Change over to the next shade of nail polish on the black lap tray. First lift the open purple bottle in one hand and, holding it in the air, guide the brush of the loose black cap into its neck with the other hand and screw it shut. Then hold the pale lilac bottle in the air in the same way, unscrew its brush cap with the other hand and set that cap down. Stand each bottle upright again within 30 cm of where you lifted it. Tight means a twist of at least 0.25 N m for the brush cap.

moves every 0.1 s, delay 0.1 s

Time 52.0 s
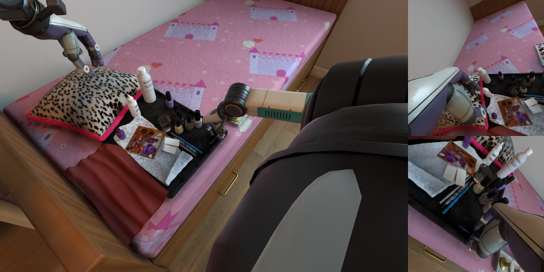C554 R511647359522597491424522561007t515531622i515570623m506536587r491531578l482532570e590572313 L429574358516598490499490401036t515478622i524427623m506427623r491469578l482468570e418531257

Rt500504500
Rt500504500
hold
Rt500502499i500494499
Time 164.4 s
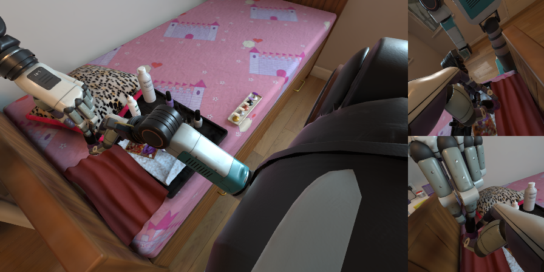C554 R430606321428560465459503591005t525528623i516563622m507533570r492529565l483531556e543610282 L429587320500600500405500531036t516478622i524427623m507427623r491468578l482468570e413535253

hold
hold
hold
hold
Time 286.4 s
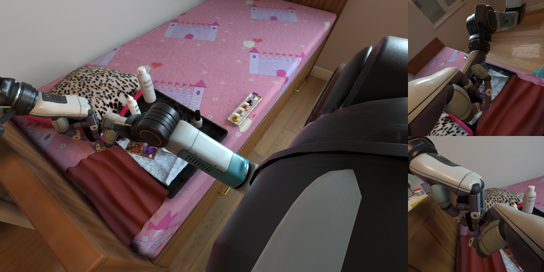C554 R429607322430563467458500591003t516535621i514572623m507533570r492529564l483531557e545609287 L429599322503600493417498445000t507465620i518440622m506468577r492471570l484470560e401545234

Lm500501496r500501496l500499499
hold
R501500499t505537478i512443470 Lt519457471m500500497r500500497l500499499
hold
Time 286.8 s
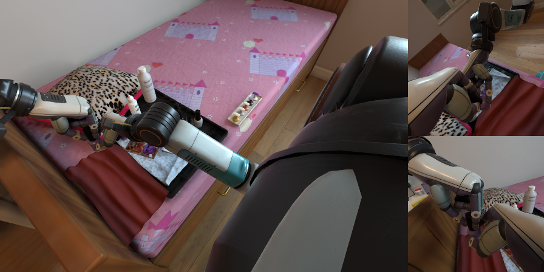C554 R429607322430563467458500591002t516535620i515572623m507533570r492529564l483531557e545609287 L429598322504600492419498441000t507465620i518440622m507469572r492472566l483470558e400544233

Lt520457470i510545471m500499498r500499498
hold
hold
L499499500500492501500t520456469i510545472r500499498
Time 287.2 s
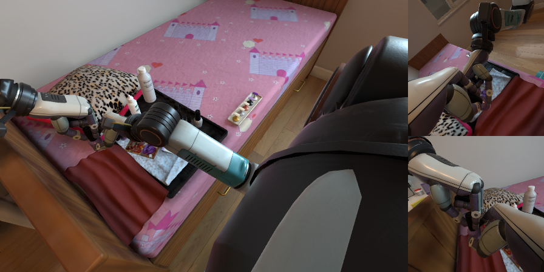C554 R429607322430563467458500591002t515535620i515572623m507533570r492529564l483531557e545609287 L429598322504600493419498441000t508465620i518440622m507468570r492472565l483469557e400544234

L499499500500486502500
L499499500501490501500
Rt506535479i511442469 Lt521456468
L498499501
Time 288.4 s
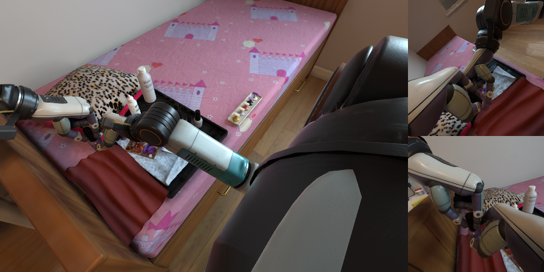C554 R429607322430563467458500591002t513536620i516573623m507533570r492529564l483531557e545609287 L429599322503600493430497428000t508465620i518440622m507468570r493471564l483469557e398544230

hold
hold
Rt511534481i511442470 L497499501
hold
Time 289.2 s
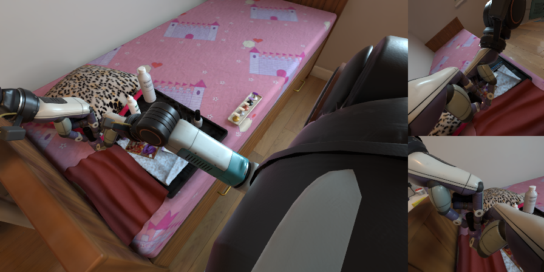C554 R429607322430563467457500590002t514536620i515573623m507533570r492529564l483531557e545609287 L429599322504600493440497420000t506464620i518441622m507468570r493471564l483469557e397542228

L497499501t514460473i508543472l501500500
Rt500533481 Lt508461474i509538471
hold
Rt496531482i513443472 Lt511465477i507531474r499500499
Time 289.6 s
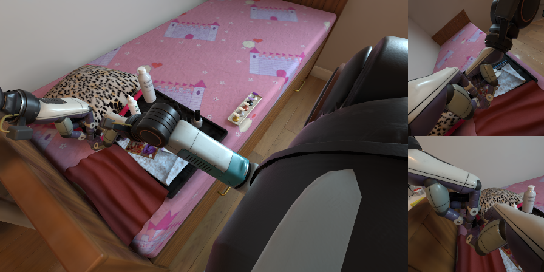C554 R429607322430563468458500591001t524538620i514574623m507533570r492529564l483531557e545609287 L429599321503600493448496415000t511453616i519456617m507468570r493471564l483469557e396541227

L500499502t510470479i504516485
Rt495530482i512442472 Li503514487
Li503513488
Rt494530483
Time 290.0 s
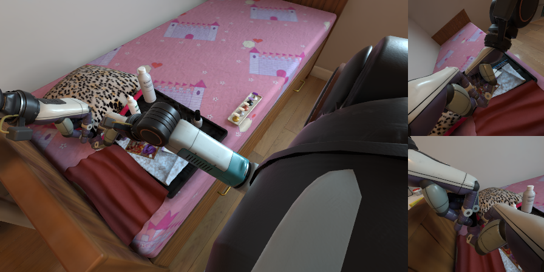C554 R430607323430563468459501591000t523538620i514575623m507533570r492529564l483531557e545609287 L428599321503600493448495415000t512448614i522471609m506467570r492471564l483469556e396540226

Lt508474482i503511490m501501498r500500498l500500499
Lt506481489i502504496r500501497l500500498
Lt504488494i501498502l500500497
Rt496529483i512440471 Lt502494498i498491506r500501497
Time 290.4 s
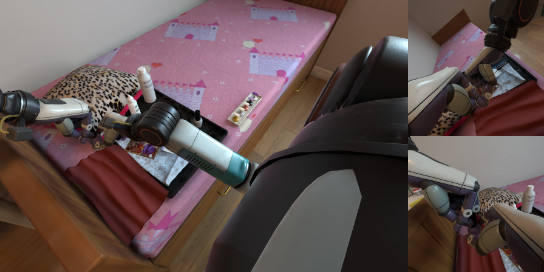C554 R429607323430563468459501591001t520539620i514576623m507533570r492529564l483531557e545609287 L428599321503600493448495415000t514448614i522472608m506466571r492471563l483469555e396540226

Ri512439470 Lt501500500i499485509m500501498
L500498499t500502500i499482509m500501499r500501500l501501501
L502496495t500514503i498471512m500499502r499500506l501500506
Rt498529484i512438468 L502491494501505500500t499525505i499463512m500498508r499498512l500499514
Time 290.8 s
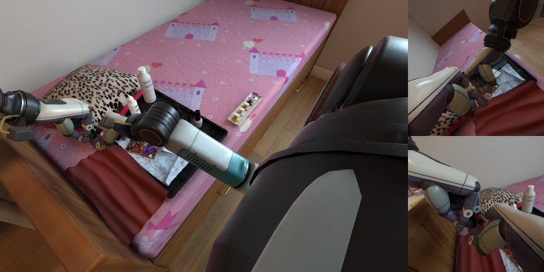C554 R429607323430563467459501591001t518539620i514576623m507533570r492529564l483531557e544609287 L429599321503600493448495415000t513449614i520468611m506466571r492472561l483470554e396540226

L501485496501512500500t499529505i499461511m500497513r499498511
L500483498501516500500m500498512
Rt507532481 L501483498501518500500t502512502i499488502m500498508r500499503
Rt511534480 L502485499501518500500t502504502i498497501m500499504r500499503l500499502
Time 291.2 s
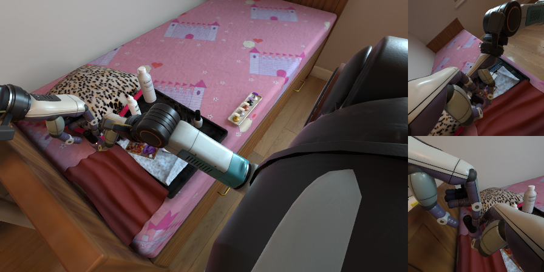C554 R429607322430563467458500591002t508536621i516572623m507533570r492529564l483531557e545609286 L429593319502600494436497423013t511475619i519429623m506464582r492471574l482469566e395540225

Rt514535480 L500489501501517500500i498500500l500499502
L498493501501517500500t501499501i498501500m500500501r500499502l500499502e505497512
Rt515536480i510444469 L499493501501517500500t502499501i499501500r500499502l500499502
L500493502501517500500i499501500
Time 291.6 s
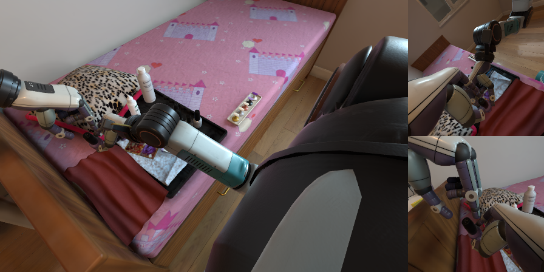C554 R429607322430563467458500591002t508535621i516571623m507533570r492529564l483531557e544609287 L429589319501600496418498444019t513479621i517427623m506463586r492470577l482468568e397539230

L500493502501517500500l500500502
L500494501501517500500
Rt509538478i511444470 L500494502502517500500t501499501i499501500
L500494502502517500500
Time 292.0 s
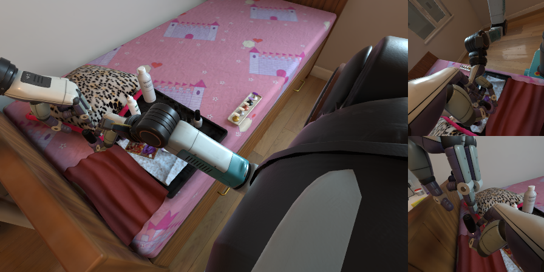C554 R429607322430563467458500591003t514533622i515571623m507533570r492529564l483531557e545609287 L429585320500600498406499467018t514478622i516427623m506463586r492469578l482468570e401538236

L500493502501517500500
L500494501500512500500
L500498501500505500500
L500500500
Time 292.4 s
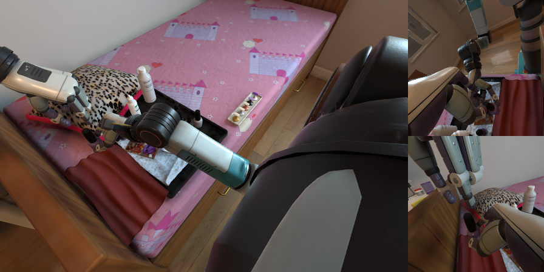C554 R429607322430563468458500591003t515534622i515571623m507533570r492529564l483531557e545609286 L429583321500600500400500490016t515477622i515428623m506463586r492469578l482468570e405537242

hold
hold
L499504500500504500500
L497511502501510499500
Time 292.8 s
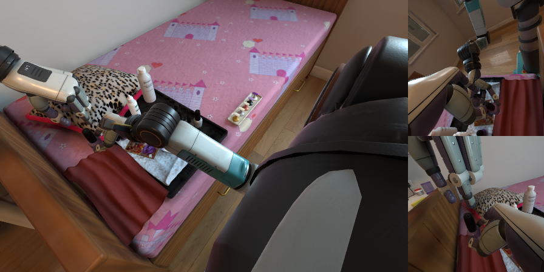C554 R429607322430563468458500591003t515534622i515571623m507533570r492529564l483531557e545609287 L429583321500600500400500491016t515477622i515428623m506463586r492469578l482468570e405537243

L497518503501512498500e513505514
L499523502501510498500e512506513
L499522501501506499500
L500518501
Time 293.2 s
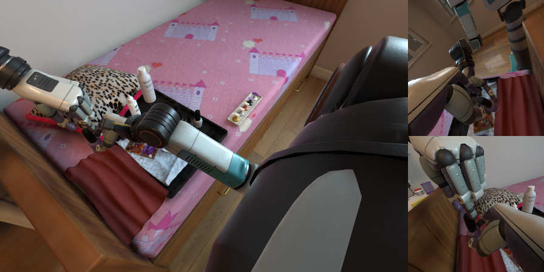C554 R429607322430563468458500591003t515534622i515571623m507533570r492529564l483531557e545609287 L428591322503600501400503507016t515477622i515428623m506463586r492469578l482468570e410540248

L501514501
L500512500
L500508499
hold
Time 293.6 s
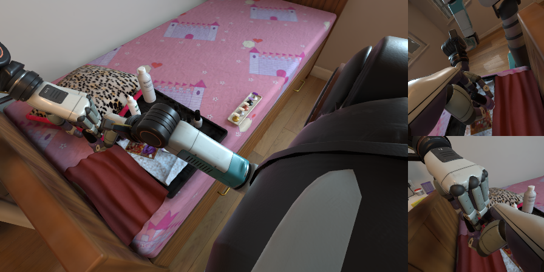C554 R429607322430563468458500591003t515534622i515571623m507533570r492529564l483531557e545609287 L428598322503600501400503508016t515477622i515428623m506463586r492469578l482468570e412543249

hold
Lt500499500i500501500
Lt500495499i501508499
L500500500500499500500t500494499i501509499
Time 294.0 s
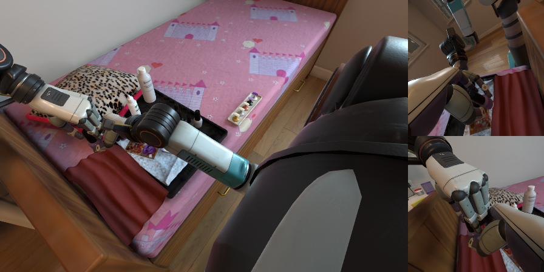C554 R429607322430563467458500591003t515534622i515571623m507533570r492529564l483531557e545609287 L428599322503600501400503508016t515477622i515428623m506463586r492469579l482468570e412544249

hold
L501499500500499500500t500496500i500501500
L500499500500498500500t500497500i499495500
L500499500500498500500t500497500
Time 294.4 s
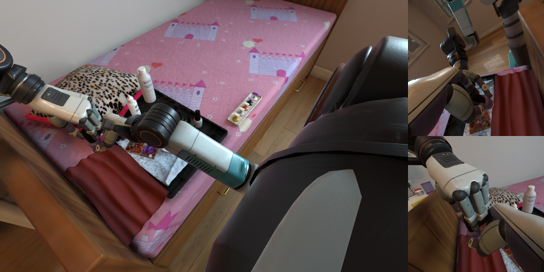C554 R429607322430563467458500591003t516534622i515571623m507533570r492529564l483531557e545609287 L428599322503600501400503507007t515471622i516436622m506463586r492469578l482468570e412544249

Lt500496500
L501499499500499500500t500496500i500496500
L500500500500498500500t500496500i500496500
Rt505538478 L500500500500497500500t502484494i502515497m500501498r500500498l501500499
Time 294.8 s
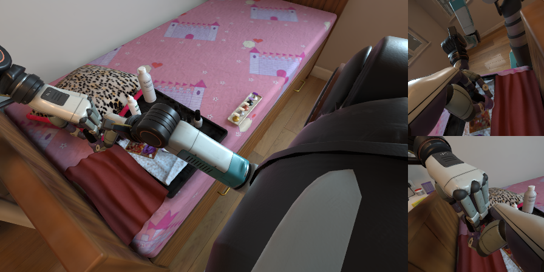C554 R429607322430563468458500591003t516534622i515571623m507533570r492529564l483531557e545609287 L428599322503600501400503505006t515468622i515431622m506463587r492469578l482468570e411544248

L501499500500494500500t504468483i505535489m500502496r500501496l501501496
L501499500500490500500t507458471i508546477m500502496l502501496
L500499500500487500500m500502496r500501496l502501496
L500499500500487500500i507544476m501502496r500501496l502500496
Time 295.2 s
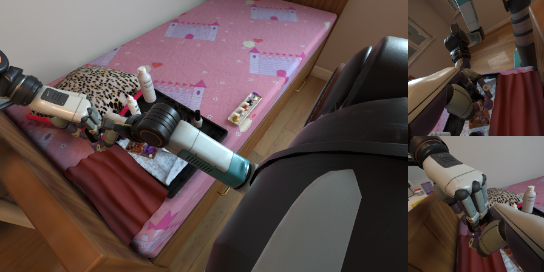C554 R429607322429563468458500591003t515534622i515571623m507533570r492529564l483531557e545609287 L428599322503600501400503495000t515463621i517434622m506465583r492469576l482469567e409545245

L500499499500487500500t509460472i507545476m501501496r500501496l501501496
L500500500500487500500m500501496r500501496l501501496
L500500500500487499500t511461472m500501496r500501496l501501496e491499488
Rt506536479 L500499500500487499500t512461472m500501496r500501496
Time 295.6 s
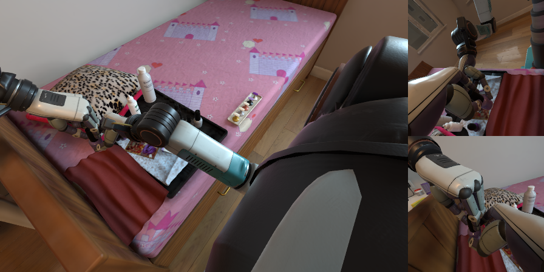C554 R429607322430563468458500591003t514535621i515572623m507533570r492529564l483531557e545609287 L428599322503600501403503475000t511462620i517434622m507466579r492471572l484470562e405546239

L500499500500487500500m500501496r500501496l500500498
L500499500500487500500t514461472m500501496r500501496l500499498
L500499501500486500500i507545475m500501496r500501496
L500499501500486500500t516461472m500501496r500500496l500499499
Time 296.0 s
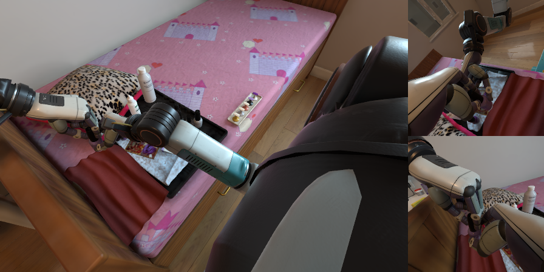C554 R429607322430563467458500591002t514535621i515572623m507533570r492529564l483531557e545609287 L428599322503600501410503457000t509461620i518434623m507467575r492472568l484470559e401546234

Rt507534480i512442469 L499499500500487500500
L499499501500488500500
L499499501500492500500t519461471i507544476m500500498r500499498
hold
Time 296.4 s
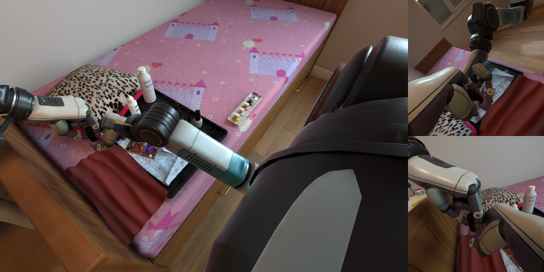C554 R429607322430563467458500591002t513536621i515573623m507533570r492529564l483531557e545609287 L428599322503600501420503440000t507461620i518435622m507468571r492472565l483469557e398546230

hold
L499499501500491500500t520460470r499500498
L499499501500485500500e494493491
Rt508533481 L498499501500489501500t521460470l501500500
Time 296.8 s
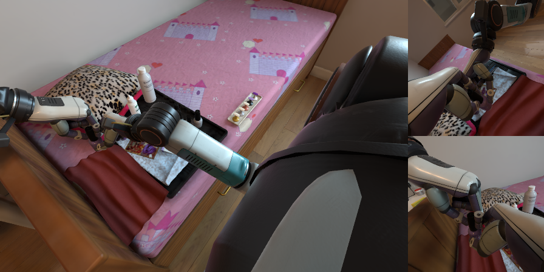C554 R429607322430563467458500591002t514536621i515573623m507533570r492529564l483531557e545609287 L428599322504600501425503434000t507461620i518435622m507468570r492471565l483469557e398546228

L498499501
Lt523460470
hold
L498499501500498500500
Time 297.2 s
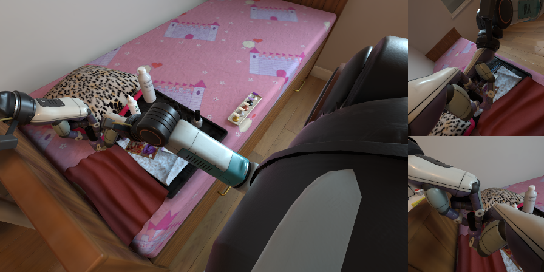C554 R429607322430563467458500591002t514536621i515573623m507533570r492529564l483531557e545609287 L428599322503600501431503428000t507461620i518435622m507468569r492471564l483469556e397544226

L498499501500491500500
L498499501500485501500
L498499501500489501500
Ri512442470
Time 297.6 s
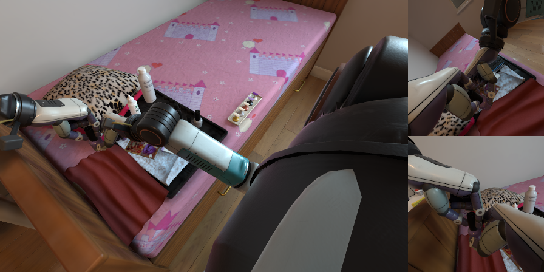C554 R429607322430563467457500590002t514536620i515574623m507533570r492529564l483531557e545609287 L428599322503600501439503421000t507461620i519436622m507468569r492471564l483469556e396543225

hold
Lt523459469i507542477l500500501
L497499501500497501500
L497499501500491501500
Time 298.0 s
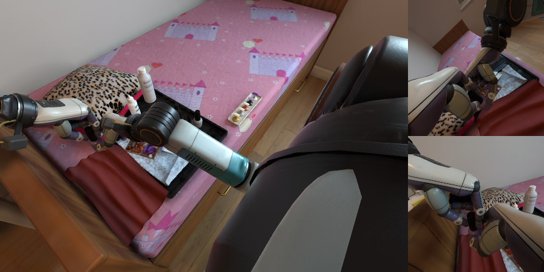C554 R429607322430563467457500590002t513536620i515574623m507533570r492529564l483531557e545609288 L428599322503600501441503419000t506461620i519436622m507468569r492471564l483469556e395543224

L497499501500485500500
L497499501500489500500
L497499501500495501500
hold
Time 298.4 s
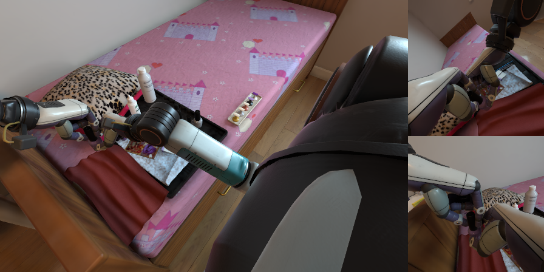C554 R429607322430563467457500590002t514536620i515574623m507533570r492529564l483531557e545609288 L429599322504600501452503412000t504461619i519438622m507468569r492472564l482469557e394542223

hold
L496500501500491501500t526459468i507539478
L496500501499485501500e497489498
L496499501499489501500
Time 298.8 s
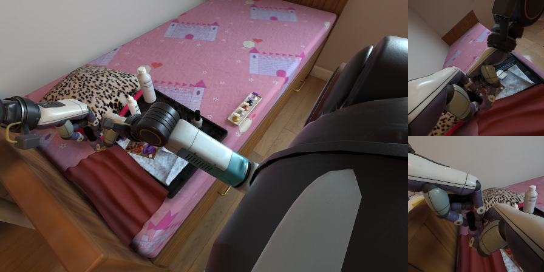C554 R429607322430563467457500590002t514536620i515574623m507533570r492529564l483531557e545609287 L429599322504600501457503410000t503461619i519439622m507468569r492472564l482469557e394541222

L496499501500495501500
Li506535480
hold
L496500500500497501500
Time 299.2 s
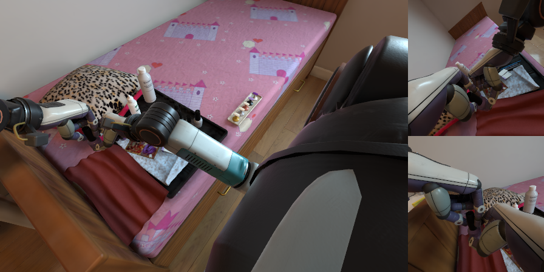C554 R429607322430563467457500590002t515536621i515574623m507533570r492529564l483531557e544609287 L429599322504600501465502406000t500462619i519442621m507468569r492472564l482469557e394539222

L496500500499491501500
L496500500499485501500
L496499501500489502500
L495499501500495502500t522461474i505535479
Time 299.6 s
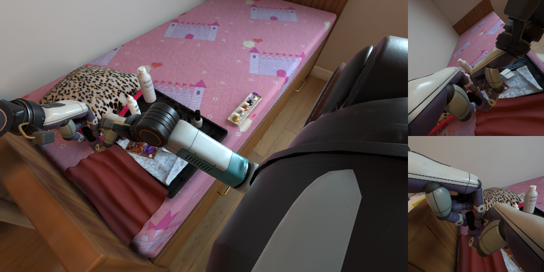C554 R429607322430563467457500590002t515536621i515573623m507533570r492529564l483531557e544609287 L429599322504600501476502403000t498461618i519443621m507468569r492472564l482469557e393538222

hold
hold
L496500499499492501500
Rt499535481 L496500499499486501500
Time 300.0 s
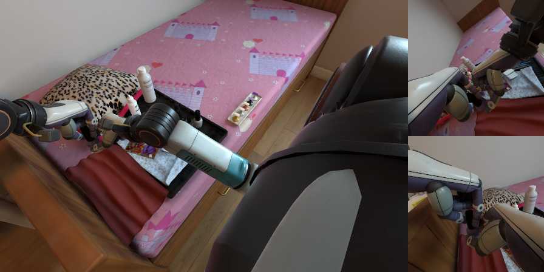C554 R429607321430563467458500591002t522535621i514572623m507533570r492529564l483531557e544609287 L429599322504600501480502402000t493460616i519449619m507468569r492472564l482469557e393538222

L496500499499489502500t528459474i505530480
R503499501t498536480 Lt528460475i505531480
L495500499e499495500
Rt496536479i512444470
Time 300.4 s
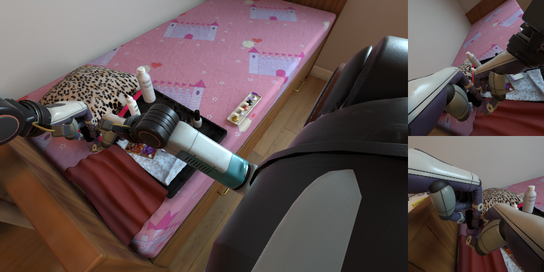C554 R429607321429563467458500591003t523534622i515571623m507533570r492529564l483531557e544609286 L429599322504600501494501400000t492457615i519452618m507468569r492472564l482469557e393538222

Lt530455473i507534474
L495499499500502502500t529457476i506532477
R502500502500500500500 L495500499500507502500t528461481i505528481
R502500501 L496500499500513501500t521503507i497483507m500500504r500499501l501500504
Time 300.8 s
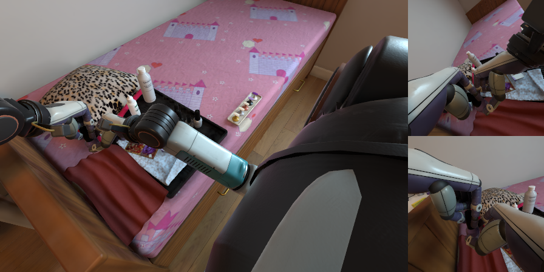C554 R429607321429563468458500591002t522535622i514572623m507533570r492529564l483531557e544609286 L429598322504600501494501400000t494453615i520463614m507467570r492472564l482469557e393537222

L501500500500516501500t509496501i497485510m498500507r500499504l501500506
R501499500 L501499501501516501500t508493500
L501500501501513500500t507494499i498491505m498500507r500499504l501499505
L500500500t509477489i501505497m499502503r500500499l501500501
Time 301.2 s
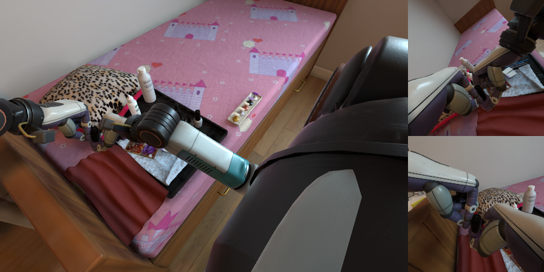C554 R429607322429563468458500591002t511535621i515571623m507533570r492529564l483531557e545609286 L428598322503600501473502404000t509453619i520464613m507465573r492471568l483469561e393537222

Rt509535480i511443469 Lt508481491i500501499m500502500r500500496l501500498
Lt507493498i498492504r500501497
L499496497500501500500t507498500i498487506m499501502l500500499
Rt510535480i511443469 L498492493t506511503i496477509m499500504r499500503l500500502
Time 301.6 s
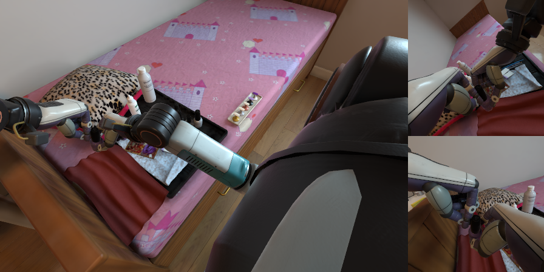C554 R429607322429563468458500591002t511535621i516571623m507533570r492529564l483531557e545609286 L428598322503600501468502405000t509452619i520464613m508466572r492471568l483469560e393537222

L498487492500506500500t506521503i495468509m499500509l500499509
L499482495500514501500t507523503i496467508m499499509r499498509l500499507
L501481499500518501500i497477504
L503484501500518500500i499488501m499498507r500499503
